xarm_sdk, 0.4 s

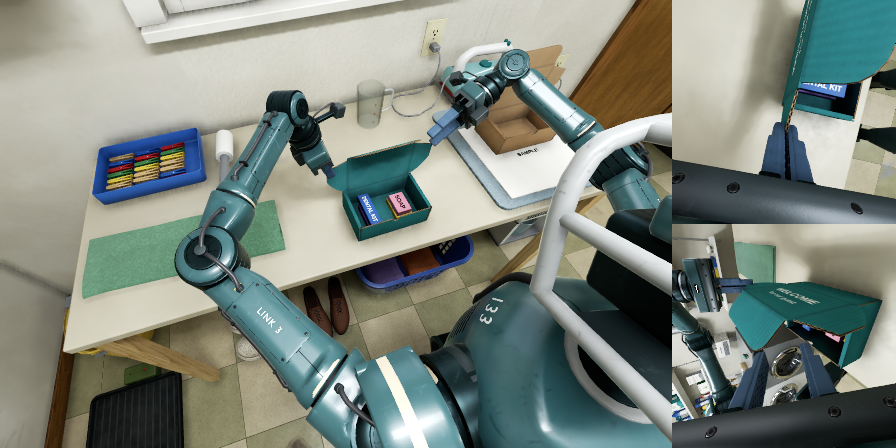R 529 -120 209, -16 84 -51, 23 -47 -85, 36. L 558 133 157, 0 -35 -94, -100 1 -1, 2. Base. Camera 74 274 705, 52 -16 -84, -33 -94 -2
right.set_servo_cartesian([529.4, -120.0, 209.3, -121.2, -6.8, 14.9])
right.set_gripper_position(281)
left.set_servo_cartesian([557.7, 133.4, 156.6, -179.7, -20.2, -90.6])
left.set_gripper_position(15)
base.move(0.0, 0.0, 0.0)

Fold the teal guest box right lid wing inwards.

right.set_servo_cartesian([536.0, -129.6, 209.6, -138.3, -19.8, 38.3])
left.set_servo_cartesian([557.7, 133.5, 156.8, -179.7, -20.2, -90.6])
left.set_gripper_position(1)
base.move(0.1, -0.2, 0.0)
